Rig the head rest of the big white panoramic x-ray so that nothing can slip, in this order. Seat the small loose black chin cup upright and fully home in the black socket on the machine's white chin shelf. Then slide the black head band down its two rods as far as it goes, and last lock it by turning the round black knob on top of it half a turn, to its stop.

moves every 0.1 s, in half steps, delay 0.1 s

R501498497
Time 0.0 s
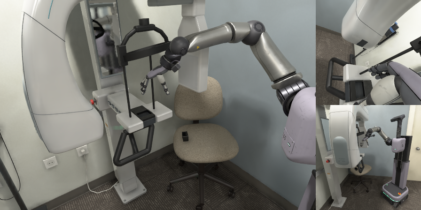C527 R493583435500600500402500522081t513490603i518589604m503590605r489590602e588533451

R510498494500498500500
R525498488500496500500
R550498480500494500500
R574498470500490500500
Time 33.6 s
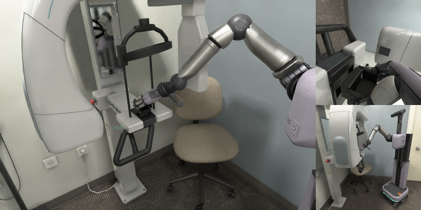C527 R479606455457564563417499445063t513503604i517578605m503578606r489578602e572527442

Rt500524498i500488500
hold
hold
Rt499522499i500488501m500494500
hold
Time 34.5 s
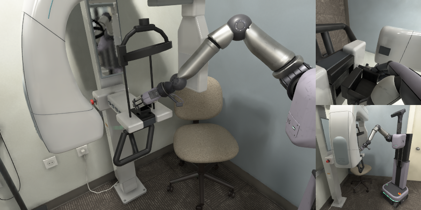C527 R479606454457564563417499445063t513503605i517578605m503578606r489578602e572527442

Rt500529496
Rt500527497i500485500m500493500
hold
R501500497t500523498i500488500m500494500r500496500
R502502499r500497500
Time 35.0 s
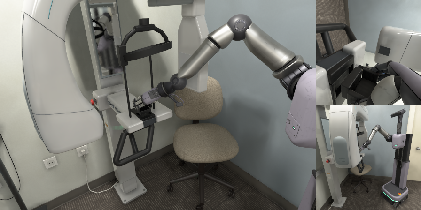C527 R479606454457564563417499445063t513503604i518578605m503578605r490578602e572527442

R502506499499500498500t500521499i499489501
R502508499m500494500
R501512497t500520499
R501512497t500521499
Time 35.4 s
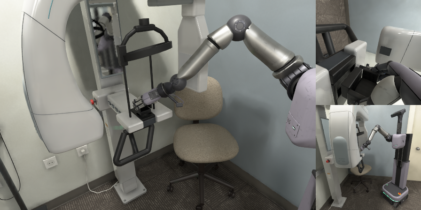C527 R479607455457565563417499445063t513503604i517578605m503579605r489579602e571527442

R501514497t500524498i500487500r500496500
R501516497t500525498i500486500m500493500
R501516497e497514519
R501512497r500496500e499514518
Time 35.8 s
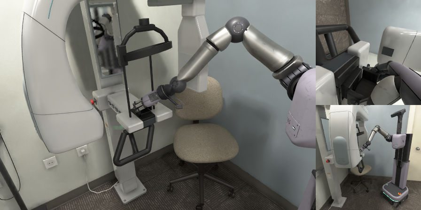C527 R479610454457565563417499445063t513503604i518578605m503578606r489579602e570529443

R501508497t500524498i500487501e499510513
Re500504504
hold
hold
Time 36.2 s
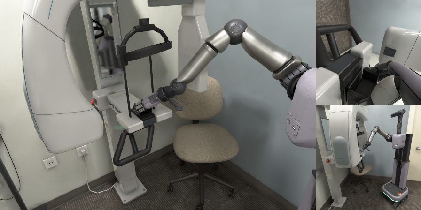C527 R479611454457565563417499445063t512503604i518578606m503578606r489579602e570531445

Rt501520499i500490500m500495500
Rt500508500i500496500m500498500r500499500
Rt500499500i500501500m500501500r500501500
Rt500498500i500502500m500502500r500502500
Rt500497500i500503500m500503500r500503500
Rt500497500i500502501m500504500r500504500
Rt501491499i500505500m500508500r500506500
Ri500506499m500506499r500506500
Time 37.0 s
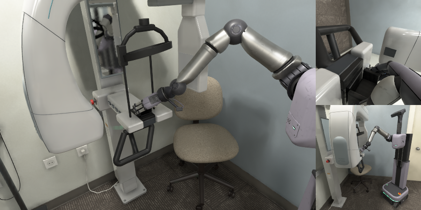C527 R479612454457565563417499445073t512498604i518583606m503583606r489583602e570531445

Ri500505499m500503500
Rt500498500i500502499
R503498497
hold
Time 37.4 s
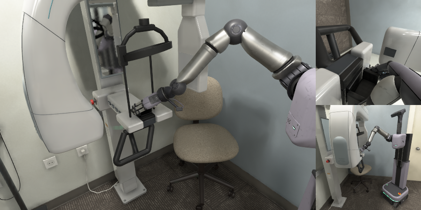C527 R479612454457565563417499445081t513491603i518587605m503588606r489588602e570531445

Rr501500500
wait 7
R502496495
R507488486
R516476476
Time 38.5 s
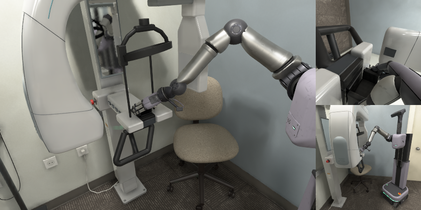C527 R479611454457565563417499445081t513491604i518587604m503588606r490588602e570530445

R524464462
R531454453501500502500
R539434441506500504500
R548416433512500508500
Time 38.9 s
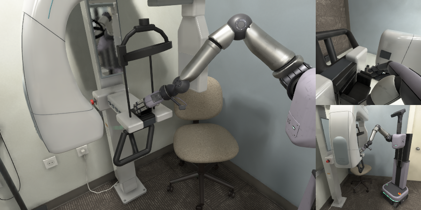C527 R483605448457564563417499444081t513491604i518587604m503588606r490588602e574523439

R554396426520500511500
R559386427523502514500
R551374440528502517500
R541368457528504517500
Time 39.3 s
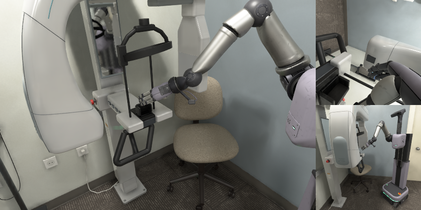C527 R491588436453554570417499444081t513491604i518587604m503588606r490588602e586509422

R529368475528504517500e584460410
R522376485526502515500e576472448
R518378491526502515500e565476538
R517370493526502517500e555484614
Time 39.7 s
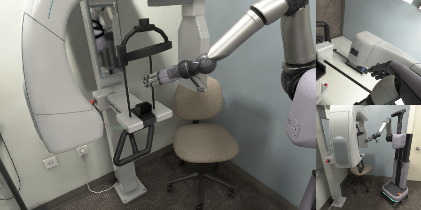C527 R496565432449537578416500446081t513491604i518587604m503588606r490588602e599503413

R518360501526502517500e548498649
R516352513523502514500e540512641
R514350518520502511500e534520616
R509350522516502508500e526522591
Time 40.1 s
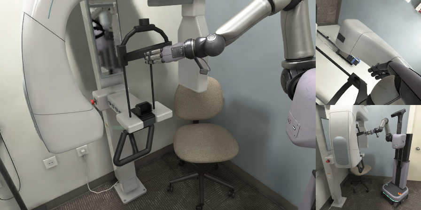C527 R499541433447521582416499446081t513491604i518587604m503588606r490588602e607504436

R504364531514500507500e518520566
R492398551511500506500e509516548
R481438566510500504500e502516536
R476472568509500505500e495514530
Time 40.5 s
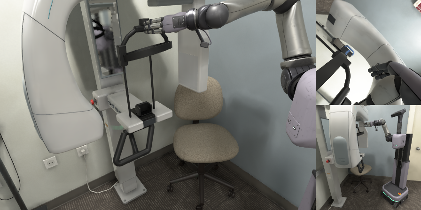C527 R499520439447513584416500446081t513491604i518587604m503588606r490588602e609507446

R478490557e493514525
R487496531503500503500
R495498513
hold
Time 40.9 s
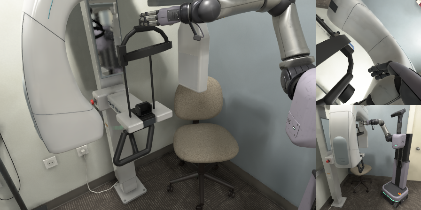C527 R496518449447509584415500447081t513491604i518587604m503588606r490588602e609509449

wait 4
R500500496
hold
R498500496
R498500496
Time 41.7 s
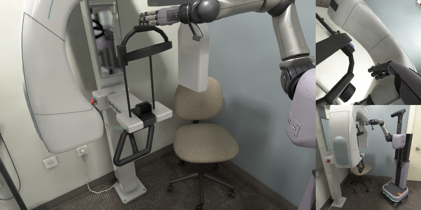C527 R495518449447509584415500447081t513491604i518587604m503588606r490588602e608509449

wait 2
R493500509t500504501i500497501m501499500r500497500
R483502522t500514501i500486501m501490500r500489500
R473504539t500514501i500486501m500489500r500488500
R468504548500498500500m500489500r500490500e483508505
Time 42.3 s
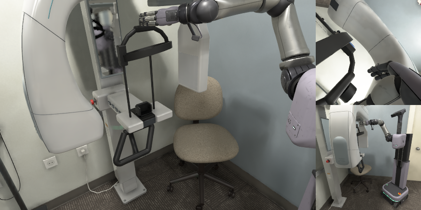C527 R494518451447509584415500447068t513500605i518578606m504582606r490581602e607509450

R468504548t500502500m500496500e484506502
R472502542t500499500i500500499m500499500e483504500
R477502533t500505500i500497500m500499500e485504500
R482502525t500501499i500499500m500497499
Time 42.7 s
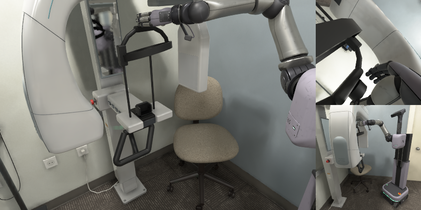C527 R488519459446509584416500446058t513504605i518573605m503575606r490574602e604510450

R489502515t500504500i500496501
R496500506t500499500i500501500
hold
Ri501502500
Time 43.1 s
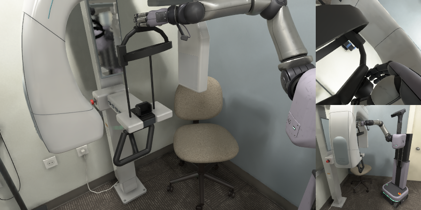C527 R486519462446509584416500446052t513507605i517571605m504573605r490574602e603511450

Ri501502500
hold
Rt500507500i500492500m500492501r500492500
Rt500502500i500498500m500499501r500494500
Rt500513499i500493500m500497500r500494500
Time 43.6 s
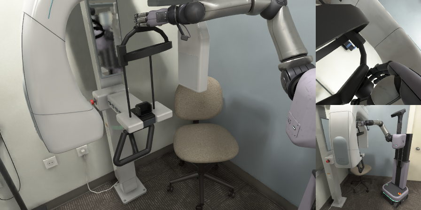C527 R487519462446509584416500446047t513509605i517570605m504569605r490570602e603511450

Rt501525495i500486498m500493498r500495500
Rt502532490i500480496m500489497
hold
Rt502526492i500482496m500489498r500495500
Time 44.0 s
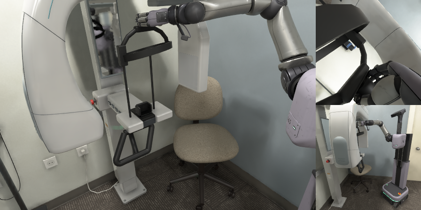C527 R487519462446509584416499446036t513517604i517565605m503566605r490564602e603511451

Rt502524493i500483497
Rt502523493i500485497m500491499
Rt501519495i500488498m500493499
R498500496t501512498i500493499m500496499
R498502496t500508499i500495500m500497500
R498506496t500506499i500496500
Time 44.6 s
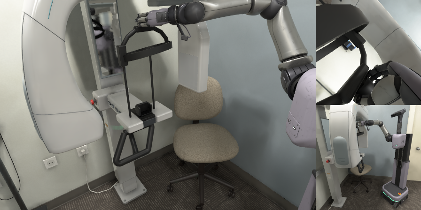C527 R487519462446509584416500446037t513515604i517564605m503565605r490559602e603511450

R498514496t500506499
R498522496t501508499
R498532496t501511498i501494499
R498536496t502514498i501493499m500496499
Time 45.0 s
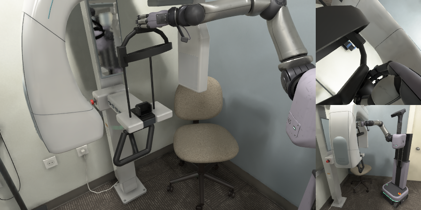C527 R487522462446509584416499446038t512515604i517564606m503565606r490559602e603512451

R498538496
R498538496t502515498i501492499m500494499r500498500
R498536496
R498534496t502513498
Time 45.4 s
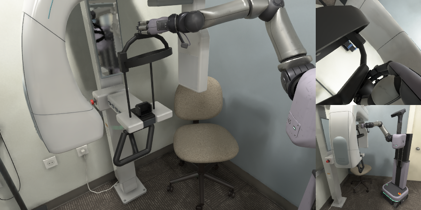C527 R487527462446509584416499446037t512515605i517564605m503565606r490558602e602513453

R498530496t502512498i501493499m501495499
R498526496t501510498
R499522498t501509498i500494499m500496499
R499518498i500495499m500496499
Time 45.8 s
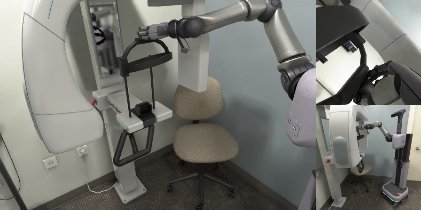C527 R487531462446509584416499446037t512515605i517564605m503565606r490558602e601514455

R499514498
R499512498t502513498i501493499
Rt503515498i501492499m500495499
Rt503515497m500494498
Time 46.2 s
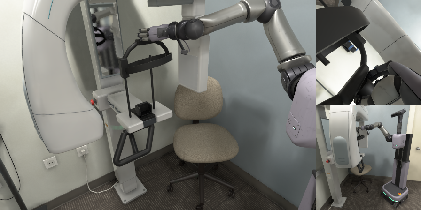C527 R487532462446508584416499446037t511516604i516564605m503565606r490558602e601514455

hold
Rt503513498
hold
R497508497
R497504497501506497500t503512498
R497500497501514497500m501495499
R494500496499528498500e472486462
R492500497499542498500i501493499
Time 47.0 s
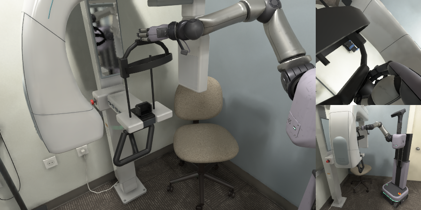C527 R487532462450509586413499450037t512515604i516564605m503565605r490558602e599513452

R490500496499558498500
R488502496501568497500
R488502496502572499500
R488502498500572500500
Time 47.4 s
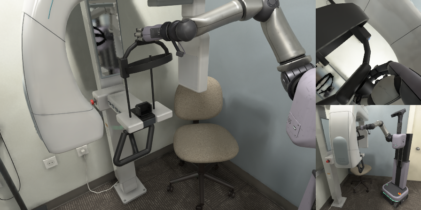C527 R486532462481509598402500481037t513515605i517564605m504565605r490557602e587512438

R489502500500566500500
R491502499500560500500
R494502500500546500500
R496502502500532500500
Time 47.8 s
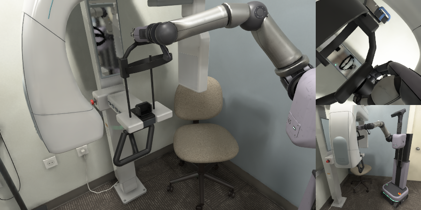C527 R485532462518509598402500519037t513515605i517564605m504565605r490557602e572520426

R500502500500518500500
hold
hold
hold
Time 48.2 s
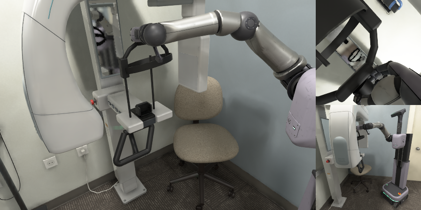C527 R485532462529509595404500529036t513516604i517564605m503565605r490557602e569524424

hold
R503500501501498497500t501506499i500496499m500497499
R503500501501492497500t500499500i500499500m500499500
R505498502502470499500t500498500i500501500m500501500r500502500
R510498503500440500500t500497500i500503500m500503500r500503500e588434568
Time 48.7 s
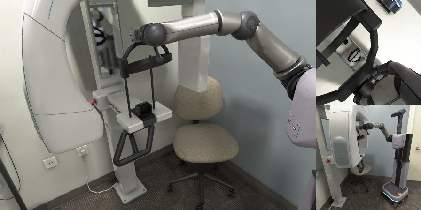C527 R485532462524508597403500524039t513514605i516565605m503566605r490558602e571522425

R517496504500406500500t500497500i500505500m500504500r500505500e632426608
R523498504498380501500t500496500i501506500m500504500r500509500e659448647
R525500503497364499500m500502500r500509500e666496679
R526502500497358499500t500498500i501500500r500507500
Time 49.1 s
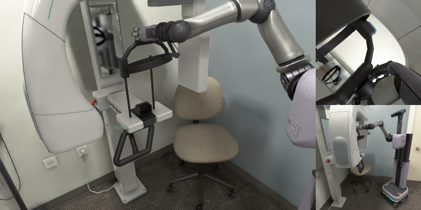C527 R486532463464508593407500464049t513509605i517571605m503570605r490567602e595512447

R522502500498372501500
R515502500500396500500
R509502501500434500500t500501500
R505500496502466499500
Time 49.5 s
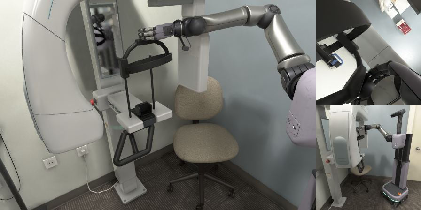C527 R487532463416509554446499416049t513508605i517569605m503570605r490570602e609523468

Ri501500500
hold
hold
hold
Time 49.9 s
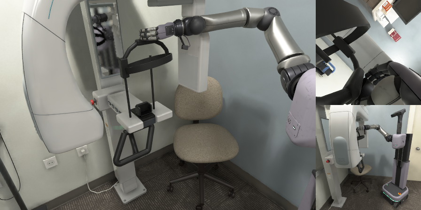C527 R487532462413509549451500413048t513509605i517569605m503570605r490570602e610524469

hold
Rt500504500i501496500m500496500r500496500
Rt500505500i500495500m500495500r500495500
R499500498500502500500t500505500m500495500r500495500
R499500498500506500500t500499500i500495500m500495500r500496500e499492492
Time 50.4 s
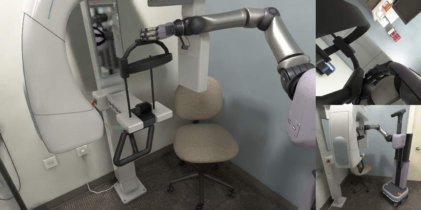C527 R487532463413509549451500413041t513512605i517566605m503566605r490566602e610524469

R498500494500518500500t500505500i500497500m500499500r500495500e495472472
R494500491500536500500t501518497i500491499m500496499
R491500489500562500500t502529492i500485497m500492498
R488498487500586500500t503529491i500485496m500491497e444406335
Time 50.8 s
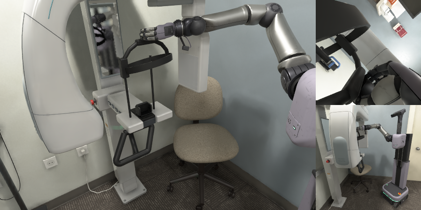C527 R487532463424510564436499423036t512515604i517564605m503565605r490561602e608516460

R485498489502606499500t502527492i500484496m500489497r500498500e413422296
R481498490502618499500t502522494i500486497m500490497r500497500e384466295
R481498495502620499500t501519495i500489498m500491498e366516325
R481500497502614499500t500515497i500491499m500494499e356560373
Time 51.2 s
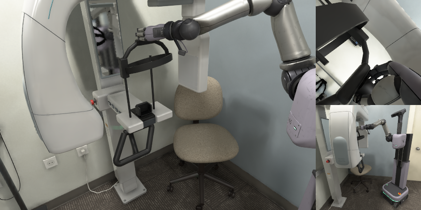C527 R486531462477509597403499477036t514515604i518563605m503563605r490558602e591508428

R485502495499598498500t498513498i500493500m500496500
R491504493499578498500t497511498i500495500
R495504493497550499500t497510499i500496500m500497500
Rt497508499i500497500m500498500
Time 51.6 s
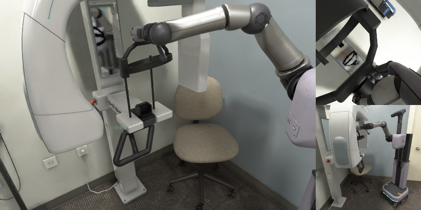C527 R485532462526509596403500526036t514514605i518563606m503563605r490558602e571521417

Rt498506499i500498499
Rt499505499
Rt499503499i500498499m501498499
Rt499505499i500496500m501496499
Rt500503500i500498500m500498500
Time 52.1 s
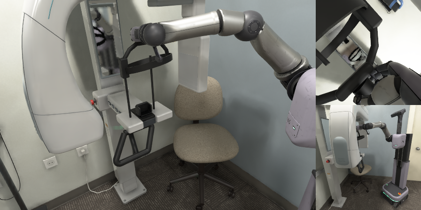C527 R485532462529509595404500529037t512515604i517564605m504564606r490558602e569523417

R502502495499498498500t501500500i501500500m499500500
R503500497502482499500t500499500i500502500m499502500r500502500
R507498497502454499500t500497500i500503500m500503500r500503500
R514496498500424500500t500496500i500504500m500504500r500505500
R520496501500398500500t500496500i501505500m500504500r500509500
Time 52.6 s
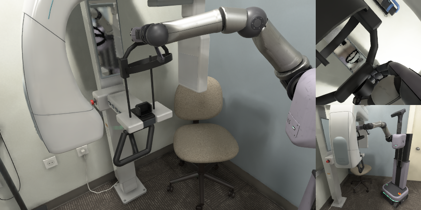C527 R485532462515508599401500515043t512511604i517567605m503567606r490560602e578514419

R523500504497386499500t500497500r500509500e647434611
R523508504497380497500t500499500i500501500m501501500e638478669
R520508501497382497500e620530706
R516506502498390496500i500499500
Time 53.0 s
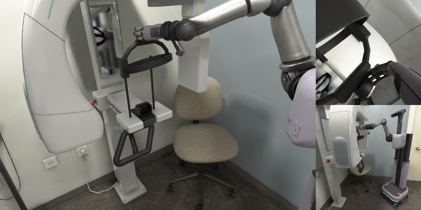C527 R486531463452508587412500452049t512508604i517570605m503570606r490569602e602508443

R513502505499402498500
R510500509500430500500
R506500509501462502500m500500499
Ri501500500
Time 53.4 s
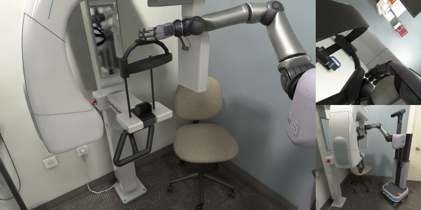C527 R487532462415510552448499414049t512509604i517570605m504570606r490570602e610522467

hold
R501498497
hold
Rt501505500i500495500m500495500r500495500
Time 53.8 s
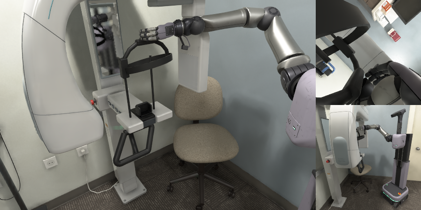C527 R487532462413509549451499413049t512509604i517570605m504570605r490570602e610523468

hold
Rt500505500r500495500
R499498498502502499500t500504500i500495500m500496500r500496500
R499500498502508499500t500507499m500499500r500496500
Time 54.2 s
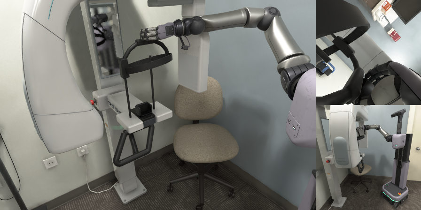C527 R487532463413509549451499413041t513513605i517566605m504565605r490565602e610523468

R498500494500522500500t501519496i500490498m500495499
R494500490500542500500t502526493i500487497m500493498
R490498487500566500500t502520495i500489498m500494498e465408365
R488498486502588499500t502522495i500487498m500491499r499497500e438404311
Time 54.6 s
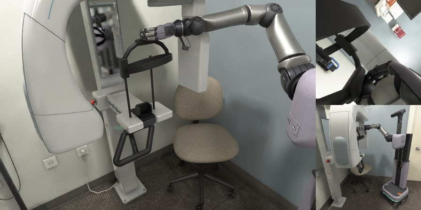C527 R487532463422509561438499421035t512516604i517564605m504564605r490561602e607514457

R487498488502602499500m500492499e414432282
R484496492503610501500t501520495i500489498m500493499r500498500e393478306
R483498494503612501500t500516497i500492499m500495499e375524348
R483498496500610500500t499512498i500494499m500496499e364562393
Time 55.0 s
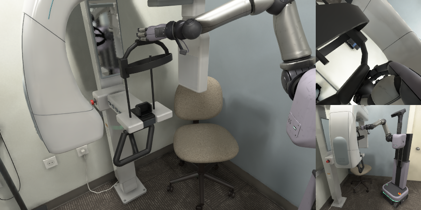C527 R486532462468508594405499468035t514515604i518563605m504563605r489559602e591507426

R487502495499598498500t498510498i500496499m500497499
R490504496497580499500t497508499i500497500
R495504493499552498500t497508499i500498500m500498500
Rt497509499i500497500
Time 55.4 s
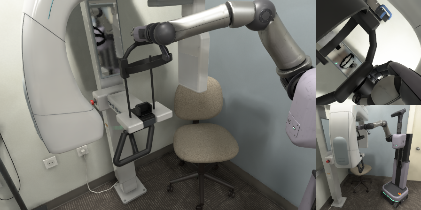C527 R485532463522509597403500522036t514514605i518563605m504563605r490559602e571520416

Rt498510498
R502500495500502500500t499508498i500496499m500496499
Rt500507499
hold
